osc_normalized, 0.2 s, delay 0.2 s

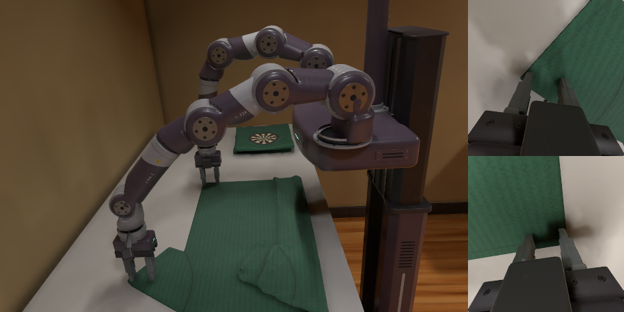R 455 -251 21, 1 0 -100, 100 -1 1, 41. L 578 252 21, 0 1 -100, -100 0 0, 44. Base. Camera 245 965 657, 8 -91 -40, -100 -5 -8

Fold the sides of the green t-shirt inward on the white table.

[0.001, 0.001, -0.003, 0.000, 0.000, 0.000, 0.12, -0.002, -0.006, 0.000, 0.000, 0.000, 0.000, 0.13, 0.000, 0.000, 0.000]
